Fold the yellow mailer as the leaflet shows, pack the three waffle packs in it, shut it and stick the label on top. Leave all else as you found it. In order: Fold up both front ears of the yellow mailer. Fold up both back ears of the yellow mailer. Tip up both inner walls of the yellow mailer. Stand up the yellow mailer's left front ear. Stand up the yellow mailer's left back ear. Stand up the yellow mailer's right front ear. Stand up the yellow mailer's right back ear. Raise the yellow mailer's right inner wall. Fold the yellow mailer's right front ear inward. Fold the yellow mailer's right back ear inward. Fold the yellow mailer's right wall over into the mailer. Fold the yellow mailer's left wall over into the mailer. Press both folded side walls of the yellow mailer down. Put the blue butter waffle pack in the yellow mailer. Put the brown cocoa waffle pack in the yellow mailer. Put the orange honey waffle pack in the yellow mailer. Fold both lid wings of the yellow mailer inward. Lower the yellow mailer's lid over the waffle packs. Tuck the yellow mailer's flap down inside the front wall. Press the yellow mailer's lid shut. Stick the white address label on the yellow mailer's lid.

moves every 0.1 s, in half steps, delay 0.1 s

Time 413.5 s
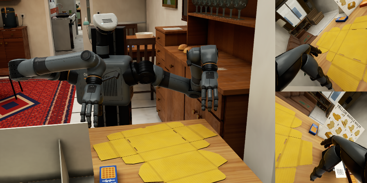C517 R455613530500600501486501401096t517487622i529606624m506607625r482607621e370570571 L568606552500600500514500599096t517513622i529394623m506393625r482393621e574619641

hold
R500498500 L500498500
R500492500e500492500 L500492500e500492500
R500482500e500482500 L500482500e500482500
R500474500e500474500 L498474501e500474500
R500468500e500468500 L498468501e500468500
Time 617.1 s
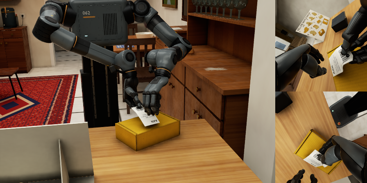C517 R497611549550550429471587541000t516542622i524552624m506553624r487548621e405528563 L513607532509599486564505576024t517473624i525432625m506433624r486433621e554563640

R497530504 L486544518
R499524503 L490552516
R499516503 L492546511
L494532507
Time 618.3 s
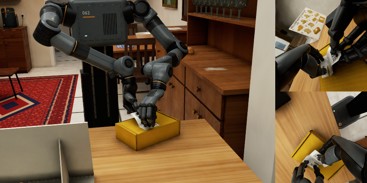C517 R496617550550550429471587540000t516541623i524553625m506553624r487548621e406531564 L510620536509599486564505576024t516473624i525433624m506433624r486433621e550568644

Rt500499500i500501500r500502500
Rt500499500i500502500m500502500r500503500 Li500500501
Rt500498500i500502500m500503500r500503500
Rt500494500i501507500m500507500r499507500
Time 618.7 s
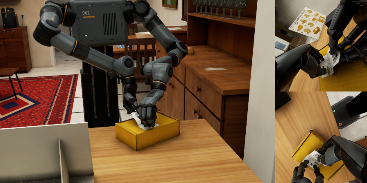C517 R496617550550550429471587540000t516539623i524555625m506555624r487551621e406531564 L510620536509599486564505576024t516473624i525433625m506433624r486433621e550568643

Rt500490500i501512499m500511500r499512500 Lt501500500
Rt500491500i501513499m500513500r499511500
Ri501506499m500511500r499509500 Li500499500
Ri500501500m500507500
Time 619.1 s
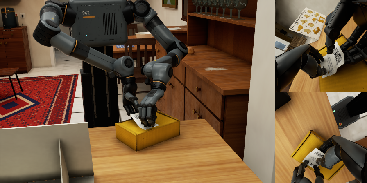C517 R496617550550550429471587540023t516529623i525568624m506569624r486563621e406531564 L510620535509599485564506576024t516474624i525434625m506433624r486433621e550568644

Ri500497501
Rr500501500
Ri500497500m500497500 Li500499500
Rm500495501
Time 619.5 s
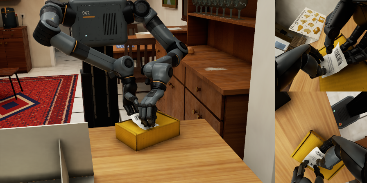C517 R496616550550550429471587540023t516529623i525565625m506571624r486566621e406531564 L510620535509599486564505576024t516474623i525433625m506433624r486433621e550568644

Rm500495501
Rm500496500 Li500499500
hold
Lt502500500
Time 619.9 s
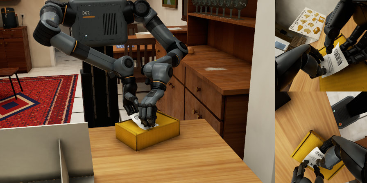C517 R496616550550550429471587540020t516529623i525565625m506566625r486566621e406531564 L510620536509599486564505576024t516473623i525433624m506433624r486433621e550568644

hold
R503502496
Ri500501500
hold
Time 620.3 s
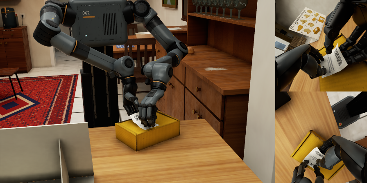C517 R497617550550550429471587540020t516528623i525565625m506565624r486566621e406531564 L510620535509599486564505576024t517473623i525433624m506433624r486433621e550568644

Li500499501
hold
R495500504
R488498517
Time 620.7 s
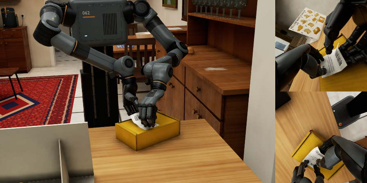C517 R496616550550550429471587540020t516529623i525565625m506565624r486566621e406531564 L510620535509599485565506576024t517474623i525433625m506433624r486433621e550568644

R478498528
R472496535 Lt501500501
R471496538
R470496540 Lt500501501i500500499
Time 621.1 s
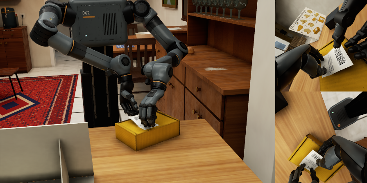C517 R490615559550550429471587540020t516529623i525566625m506565624r486566621e402531563 L510620535509599486564505576024t517473624i525432625m506433624r486433621e550568643

R478498533502500499500 Li500501499
hold
hold
hold
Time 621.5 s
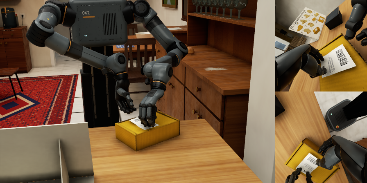C517 R488615562550550430471587541020t516529623i525566625m506565624r486566621e399531563 L510620536509599486564505576024t517473624i525433624m506433624r486433621e550568643

R502500499
R493506508t501498500i500502500m500502500r500502500
R481514525
R476534529i500501500 Lt500502500
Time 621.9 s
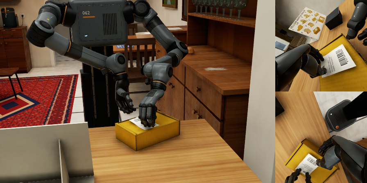C517 R485617566551550430471587541024t517527623i525567625m506567624r486567621e398532563 L510620536509599486564505576024t517473624i525433624m506433624r486433621e550568643

R482558522
R493568508
R505562491
R514542478
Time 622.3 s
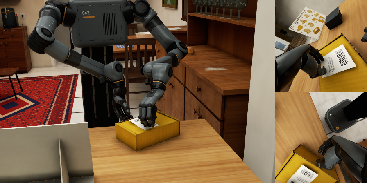C517 R484629567550550429471587541024t517527623i525567625m506567624r486568621e399540566 L510620535509599486564505576024t517473623i525433624m506433624r486433621e550568643

R517520475
R515504480
hold
hold
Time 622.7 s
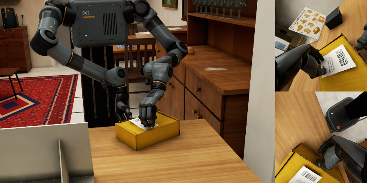C517 R486631563550550430471587541023t517528623i525567625m506567624r486568621e401541566 L510620535509599486564505576024t517473623i525433624m506433624r486433621e550568643

Rt499499501
hold
Rt499498501
L497510508
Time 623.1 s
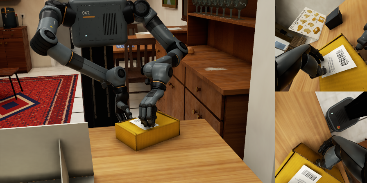C517 R486631563550550430471587541022t517528623i525567625m506567624r486568621e401541566 L510620535509599486564505576024t517473623i525433624m506433624r486433621e550568643

Rt499497501 L490508520
L481506531501502502500
L476506538t503503501
Rt500496500 L476506538
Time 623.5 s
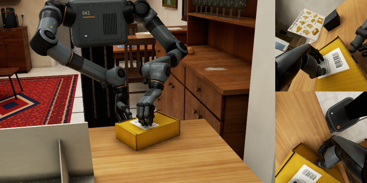C517 R486631563550550430471587541023t517528624i525567625m506567624r486568621e401541566 L506620542509599486565505576025t516474624i525433624m506433624r486433621e551569648

L475506536
L475508536
L475508536
Rt499496501 L476506538t502501500
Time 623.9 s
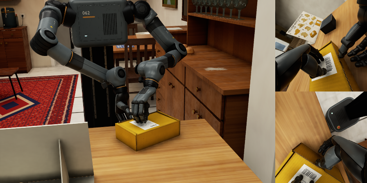C517 R486631563550550430471587541023t517527623i525567625m506567624r486568621e401541566 L501621548509599486565505576025t517475624i525433624m506433624r486433621e550571653

L474506539t502500500
L480506529
L490506516
hold
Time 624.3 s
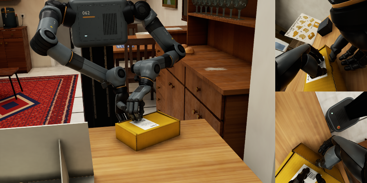C517 R486631563550550430471587541024t517527624i525567625m506567624r486568621e401541566 L497621554509599486565505576025t517474624i525433624m506433624r486433621e549573658

L500504500t501500500
hold
R493488499t500490500i501506500m500505500r500505500 L505490502t501507500i501494500m500494500r499493500
R478468504t500483499i501511500m500511500r499511500 L513462505t501514500i501488500m500488500r499489500
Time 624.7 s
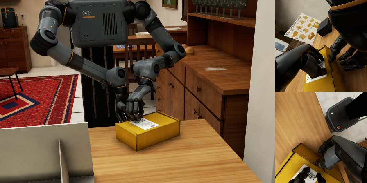C517 R485629563550550430471587541032t517521624i526570625m506570625r485570621e400540566 L498619554509599486565505576031t518478624i526430624m506430624r485429621e549573658

R462450498t500481499i501512500m500512500r499511500 L534444511503506501500t500512500i501488500m500488500r499489500
R449436482t500492500r499508500 L560444520504512500500t499507500r499493500
R446430465t500501500 L583448525507514501500t499501500
R448430460 L590452527507516501500
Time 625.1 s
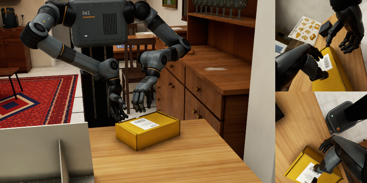C517 R475616559551550430471587541052t517511623i527580625m506580625r484580621e389529563 L511607559507599488571503570050t517487624i527420624m506420624r484420621e560562661

R447430458 L590452527507516501500
R447430457 L590452527507516501500
R450436459498500501500t500501500e443432511 L583454525507514501500e532438525
R458444467 L573458523506512499500e521452521
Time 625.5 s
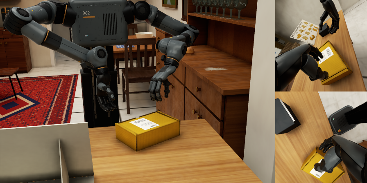C517 R464601550551550430471587540051t517513623i527580625m506580625r484580621e375515564 L528597565505599492579501561050t517486624i527420624m506420624r484420621e570546667

R469462477 L551472516504510500500
R488482488 L525488506
hold
hold
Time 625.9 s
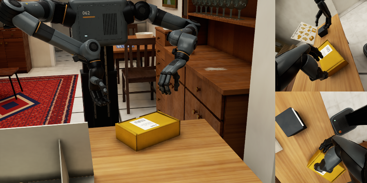C517 R461597548551550430471587540050t517513623i527580625m506580625r484580621e371509566 L533595566505600493581500559050t517486624i527420624m506420624r484420621e571542668

L500500500
hold
R499500503
R497500504 L501500502
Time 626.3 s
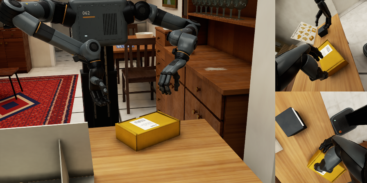C517 R461597548551550430471587540050t517513623i527580625m506580625r484580621e371510566 L533595566505600493581500559050t517486624i527420624m506420624r484420621e571542668

hold
hold
hold
hold
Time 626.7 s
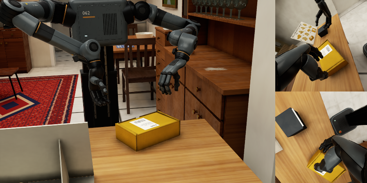C517 R461597548551550430471587540050t517513623i527580625m506580625r484580621e370510566 L533595567505600493581500559050t517486624i527420624m506420624r484420621e571542668

hold
hold
hold
hold
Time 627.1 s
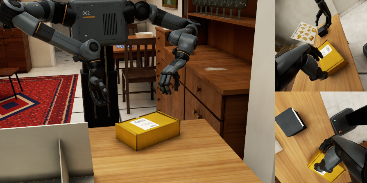C517 R461597548551550430471587540050t517513623i527580625m506580625r484580621e370510566 L533595567505600493581500559050t517486624i527420624m506420624r484420621e571542668

hold
hold
hold
hold
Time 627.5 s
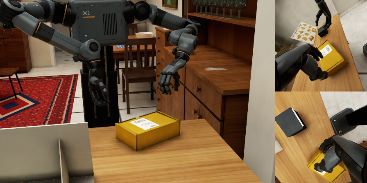C517 R461597548551550430471587540050t517513623i527580625m506580625r484580621e370510566 L533595567505600493581500559050t517486624i527420624m506420624r484420621e571542668

done
